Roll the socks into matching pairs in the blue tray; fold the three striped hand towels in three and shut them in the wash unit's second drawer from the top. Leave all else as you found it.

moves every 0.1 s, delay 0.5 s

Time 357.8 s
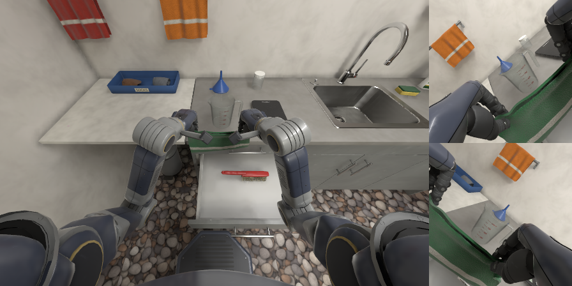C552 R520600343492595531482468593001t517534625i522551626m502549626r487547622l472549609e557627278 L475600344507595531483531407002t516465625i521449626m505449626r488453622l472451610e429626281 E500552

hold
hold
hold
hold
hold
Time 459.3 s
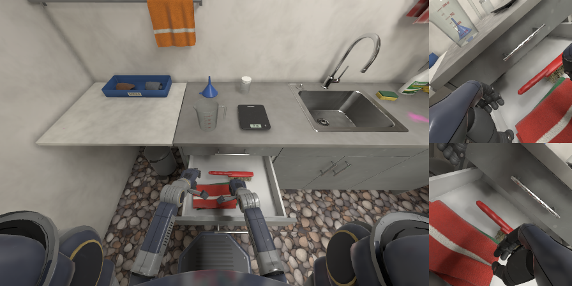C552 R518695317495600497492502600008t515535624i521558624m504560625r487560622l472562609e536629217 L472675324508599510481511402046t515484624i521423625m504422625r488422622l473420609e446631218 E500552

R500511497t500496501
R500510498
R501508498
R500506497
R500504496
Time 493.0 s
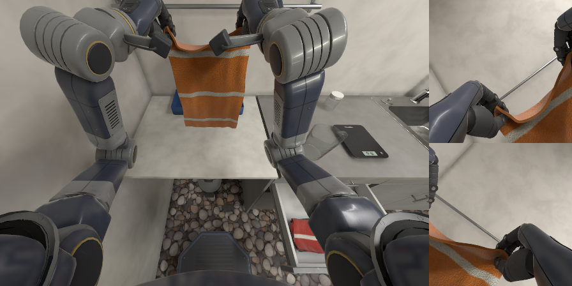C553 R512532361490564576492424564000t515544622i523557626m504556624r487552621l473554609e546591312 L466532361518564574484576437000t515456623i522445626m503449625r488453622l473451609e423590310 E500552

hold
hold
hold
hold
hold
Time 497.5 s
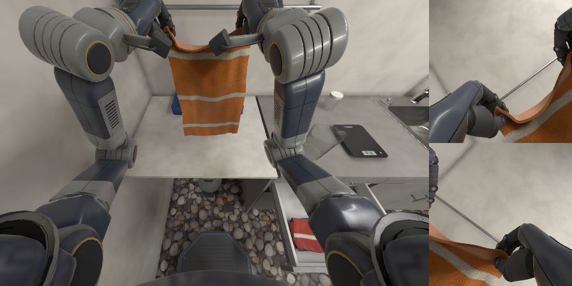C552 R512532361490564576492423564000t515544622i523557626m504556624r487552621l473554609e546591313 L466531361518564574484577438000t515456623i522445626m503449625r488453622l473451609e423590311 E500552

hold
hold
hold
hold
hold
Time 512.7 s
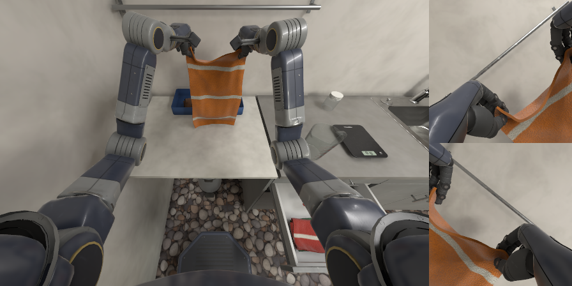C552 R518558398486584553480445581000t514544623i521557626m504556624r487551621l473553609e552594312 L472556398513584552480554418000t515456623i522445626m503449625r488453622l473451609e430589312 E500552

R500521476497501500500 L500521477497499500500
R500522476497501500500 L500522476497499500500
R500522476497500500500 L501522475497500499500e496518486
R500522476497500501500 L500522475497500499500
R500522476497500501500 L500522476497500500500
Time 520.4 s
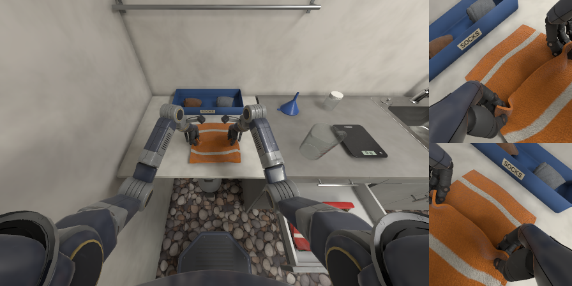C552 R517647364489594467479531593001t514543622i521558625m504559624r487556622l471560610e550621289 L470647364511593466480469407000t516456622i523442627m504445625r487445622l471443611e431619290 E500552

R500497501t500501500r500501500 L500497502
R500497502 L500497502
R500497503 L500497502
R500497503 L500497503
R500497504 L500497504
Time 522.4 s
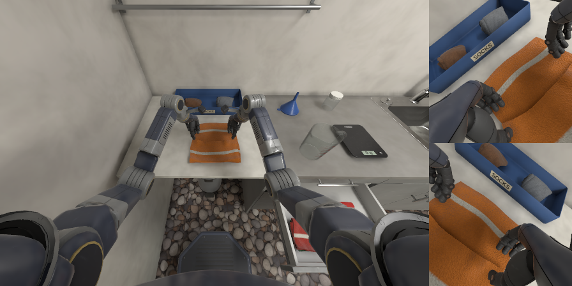C552 R517641376489596472482525595038t515520625i521573626m504573625r488574621l472576609e550615296 L470640376511596473483475405039t515480624i521426626m504427625r488426621l472424609e432613297 E500552

R501506521508503499500e501495504 L500506519508497501500e500497503
R501508520508503499500 L500508517508497501500
R501509518507503499500 L499510514507498501500
R500509512506502499500 L500510510506498501500
R500507508504501499500 L500508506504499501500
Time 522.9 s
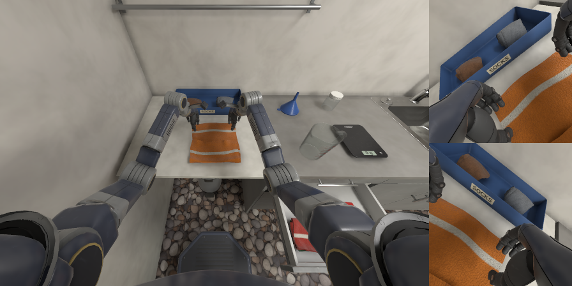C552 R518639390491599489490510599038t515520625i521573626m504573625r488574621l472576609e549612299 L470639389509599489490490401039t515480624i521426626m504427625r488426621l472424609e433611300 E500552

R500504503
R500500500501500500500 L500500500501500500500
L500499499
hold
R501500499
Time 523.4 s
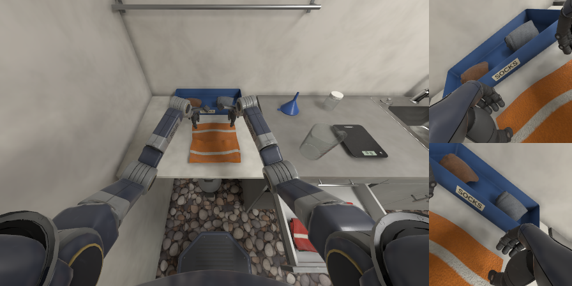C553 R518644400492600501494498600038t515520625i521573626m504573625r488574621l472576609e548610300 L469644398507600501495501400039t515480624i521426626m504427625r488426621l472424609e434610300 E500552

R501503499 L500502501
R500506499 L500506502
R500507499 L500507501
R500507499 L499507499
R500506499 L499506499
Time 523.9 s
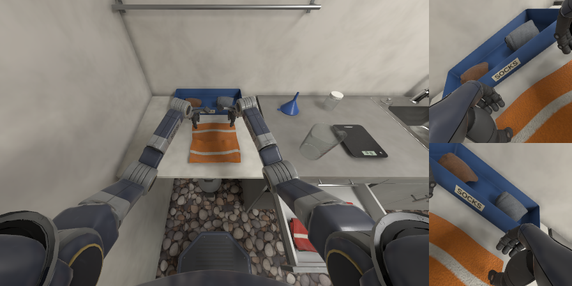C552 R518645401493600502494497600038t515520625i521573626m504573625r488574621l472576609e548610301 L469645398507600502495503400039t515480624i521426626m504427625r488426621l472424609e434611300 E500552

R500504499 L500504499
hold
hold
hold
R500500496t500504500i500495500m500495500r500496500l500496500 L500501496t500495500i500505500m500504500r500504500l500504500
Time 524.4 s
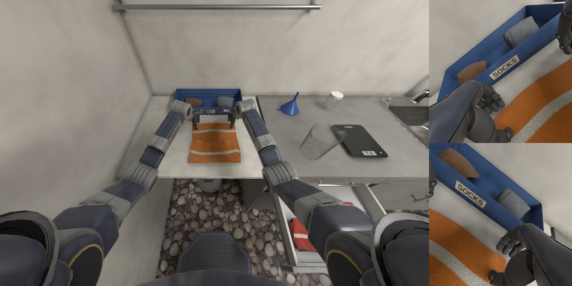C553 R518648401493600502495497600038t515520625i521573626m504573625r488574621l472576609e548611300 L469648399507600502495503400039t515480624i521426626m504427625r488426621l472424609e435611299 E500552

R500500494t500505500l500495500 L500501493t500494500i500506500m500505500r500505500l500505500
R500500494t500505500i500494500m500495500r500495500l500495500 L500501493i500506500m500505500l500505500
R500500495t500504500i500494500m500495500r500495500l500495500 L500501495t501496500i500506500m500505500r500505500l500505500
R500500495t500504500i500494500m500495500l500495500 L500501495t501497500i500506500m500505500r500505500l500505500
R500500495t500504500i500494500m500494500r500496500l501495500 L500501495t501497501i500506500m500505500l500505500
R500500496t500503500i500494500m500494500r500496500l501494500 L500500495t500497501i500507500m500505500r500505500l500505500
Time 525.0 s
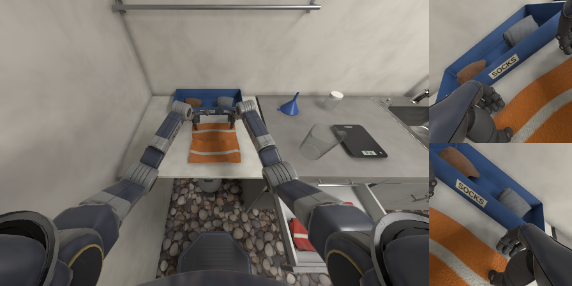C552 R518649401493600502494497600033t515523624i521571626m504571626r488572621l472574609e548612299 L469649399507600502495503400034t514477624i521429626m504429625r488428621l472427609e435612299 E500552

R501500496t500503500i500494500m500494500r500496500l500494500 L500501495t500497501i500507500m500505500r500505500l500505500
R501500496t500503501i500494500m500494500r500496500l500495500 L500501495t500495500i500507500m500505500r500505500l500505500
R500500496t500503501i500494500m500494500r500496500l500495500 L500501496t500495500i500507500m500505500r500505500l501505500
R500500497t500504500i500494500m500494500r500495500l500494500 L500501497t500495500i500508499m500506500r500505500l501506500
Rt500506499i500493499m500494499r500495500l500494500 Lt500494500i500510498m500506500r500505500l500505500
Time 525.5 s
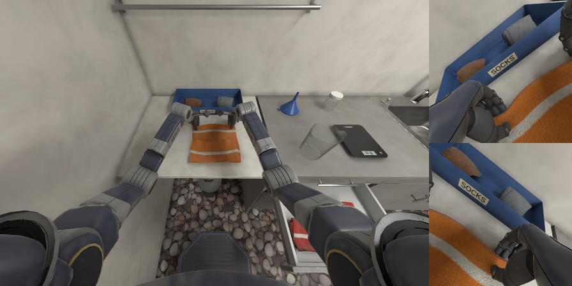C552 R518649399493600502494497600018t515530624i521563626m504564626r488566621l472566609e548613298 L469649397507600502495503400019t515470624i521437626m504436625r488435621l472434609e434613298 E500552

Rt500506499i500492498m500493499r500495500l500494500 Lt501493499m500506499r500505500l500505500
Rt500505499i500495498m500493499r500495500l500494500 Lt500497499i500505499m500507499r500505500l500505500
Rt500504499i500496499m500498499r500493500 Lm500508499r500505500l500505500
R500501498t501517495i499490497m501495497r500493500 Lt500494499m501506499r500506500l500504500
Rt503528489i498484493m501492495 Lt501481495i499509497m501505497
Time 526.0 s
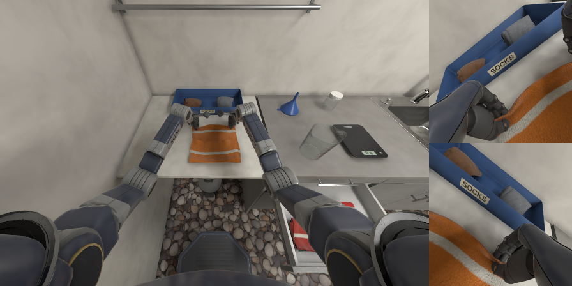C552 R518649398493600503494497600004t515535625i521555626m504555626r488559621l472558609e548614297 L469649395507600503494503400006t514465625i521445627m504443626r488443622l473442609e434614297 E500552

Rt504535484i498480491m501490494r500497500 Lt503469489i498515494m501507495
Ri498479491 Lt504461482i497521491m501511493
hold
hold
hold
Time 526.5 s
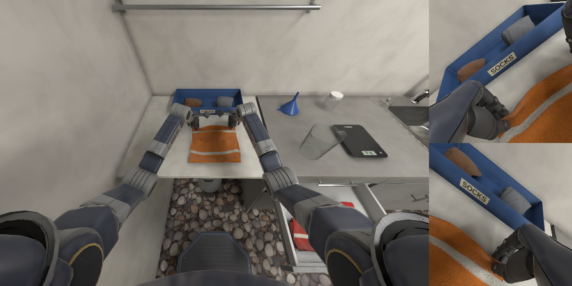C552 R518649397493600503494497600002t515535625i521552626m504552626r487549622l472550609e548614297 L469649395507600503494503400003t515466626i522448626m504448627r487451622l472450609e434614297 E500552

R500500499 L500500498
R500498498501500500500 L500499498501499500500
R500496498 L500496497
R500493497502501500500 L500493496501500500500
R500489496 L499490496502500500500
R500488494502500500500 L499488494503500500500
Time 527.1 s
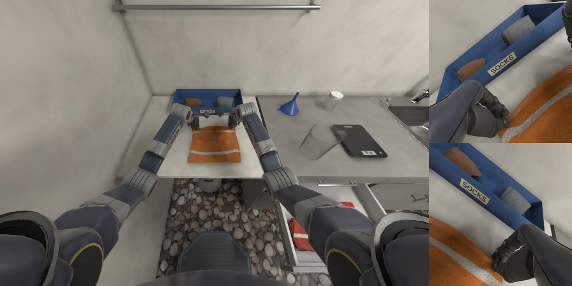C552 R518649397493600503495497600001t515536625i522552626m504551626r487547622l472549609e548614297 L469649395507600503495503400001t515463626i522448626m504447627r487452622l472451609e434614297 E500552

R500486492504500500500 L500486492504500500500
R501485490506500500500 L501485491505500500500
R501484487506500500500 L500484488506499499500
R500483485506500500500 L500484485506499499500
R500483484506500501500 L500484484505500500500
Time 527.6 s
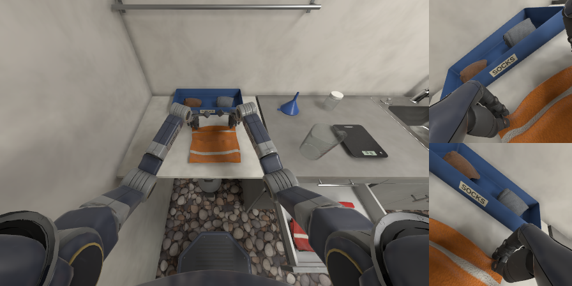C553 R518646396493600505495495600001t515536625i522552626m504551626r487547622l472549609e549615295 L469646394507600505495505400001t515463626i522448626m504448626r487452622l472451609e433615295 E500552

R500485485505501501500 L500485485505500500500
R500488488503501500500 L500487488504500500500
R500491491502500500500 L500491491502500500500
R500495494 L500495495501500500500
hold
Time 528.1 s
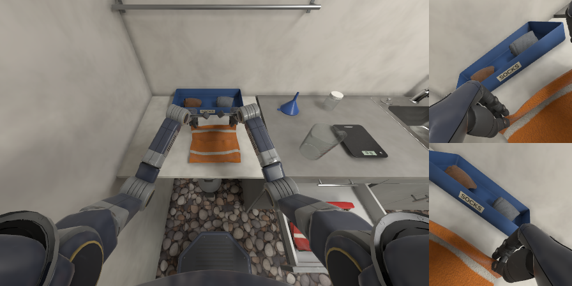C552 R518638391492599515495485599000t515536625i522552626m504551626r487547622l472549609e550620290 L469638389508599514496515401000t515463626i522448626m504448626r487452622l472451609e432620289 E500552

hold
hold
hold
hold
hold
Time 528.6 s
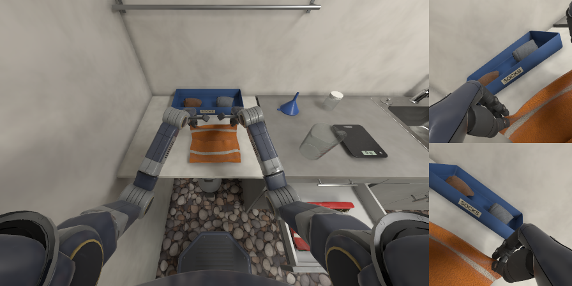C552 R518632386492597521496479598000t515536625i522552626m504551626r487547622l472549609e551624285 L469632384508598520496521402000t515463626i522448626m504448626r487452622l472451609e431623285 E500552

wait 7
R500496495503500500500 L500496495502500500500
R500493489505499500500 L500493489505501500500
R501491483507498500500 L501491484507501500500
R501490479508498499500 L501490480508501500500
R501492476509499500500 L501491477510502500500
R501494475510499500500 L501494476511502500500
R502498475510498500500 L501498475510502500500
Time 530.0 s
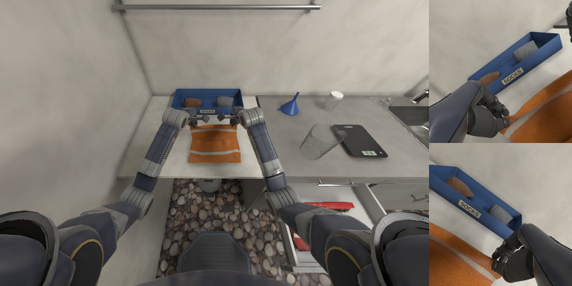C553 R518631385492597523496476597000t515536625i522552626m504551626r487547622l472549609e551624284 L469631383508597522496523403000t515463626i522448626m504448626r487453622l472451609e431623284 E500552

R502501474510498500500 L501501474509502500500
R502505474509498500500 L501505474508502500500
R501508474508498500500 L501507474508501500500
R501509476508499500500 L502509476508501500500
R502510478507499500500 L501510478507501501500
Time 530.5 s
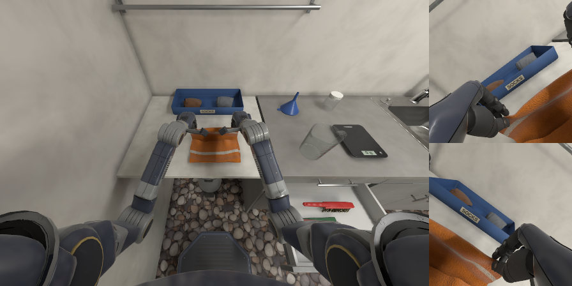C552 R518627374491592539493461592000t515537625i522552626m504552626r487547622l472549609e551631271 L470627373509592539493540408000t516463626i522447626m504448626r487453622l472451609e432630271 E500552

R502511480506499500500 L501510480506501501500
R501512483505499499500 L501511483505501500500
R501512485504499499500 L500513485504501500500
R501513486504498499500 L500514486504502501500
R501513488503499499500 L501514488504502501500
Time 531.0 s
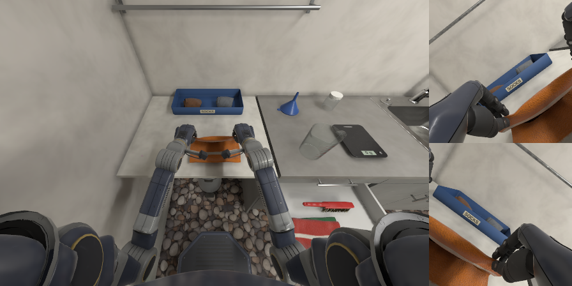C552 R519630361490584553490446584000t515537625i522553626m504552626r487547622l472549609e550636248 L470630360510585552491553416000t516463626i522447626m504448626r487453622l472451609e438636247 E500552

R500513491503499500500 L500512490503501501500
R500510494503499500500 L500510493502500500500
R500508495 L500507496502500500500e506497492
L500504497
hold
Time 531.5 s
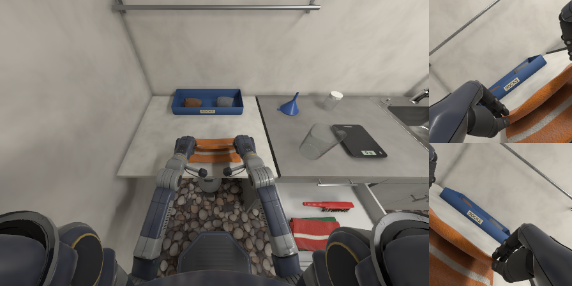C552 R520637353489579560487439579000t515537625i522553626m504552626r487547622l472549609e547634231 L471637352511580559488560421000t516463626i522447626m504448626r487453622l472451609e446634229 E500552

hold
hold
hold
hold
hold
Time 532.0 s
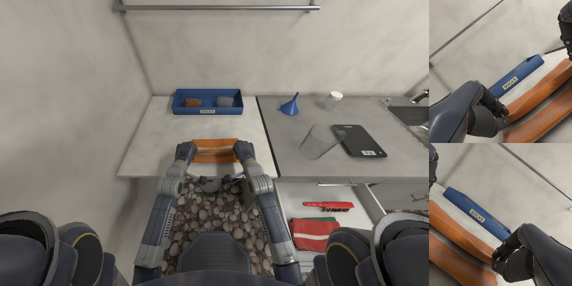C552 R520641351489578562487437577000t516537625i522553626m504552626r487547622l472549609e546633225 L471641350511578562487563423000t516463626i522447626m504448626r487453622l472451609e448632223 E500552

hold
Rt503528487i498483493m500493496r500503500l499502500 Lt503469486i497518493m500507496r500497500l499498500
Rt501508496i499500499m500507499r499514502l498511502 Lt501490495i499501499m500493499r499486502l497489502
Rt499485500i499522501m500519501r499529501l498524502 L500499499t499514499i499482501m500481501r499474502l498476502
R500498498t499475500i498524499m500523500r499529500l501528500 L500498498t499525500i499476500m500478500r500474500l500474500
Rt500474500i498523498r501519499 Lt499527500i498477499m500484499r501485499l503480498
R499498498t500486500m500512499r501508499l502507499 L500498498t500514499i499486498m500488498r501492498
R499497498t500496500i499505500l501505499 L500497498499501500500t500504499m500494499r500495499l502494499
R500497498499500499500l501503499 L500497498498501500500r500496499
R500497498498500499500t500501500 L500496498498500500500
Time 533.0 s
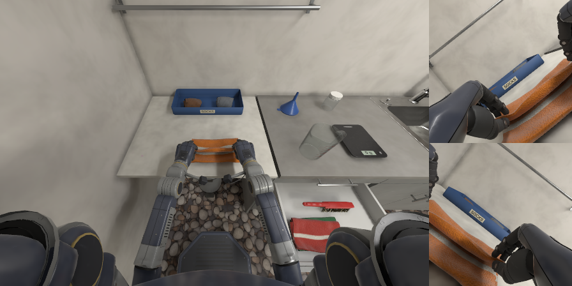C552 R520641351489578562487437577006t515537623i523558627m504560626r486561623l470561611e546633225 L471641350511578562487563423007t516463624i522443627m504440626r487439624l469439611e449632223 E500552

R500497497497500500500 L500497497498499500500
R500496496498500500500 L500497496498500501500t500499500i500501500
R500496496498500500500 L501497496498500501500
R500497495498500499500 L500496496498500500500
R500497495498500499500 L500497495497500500500
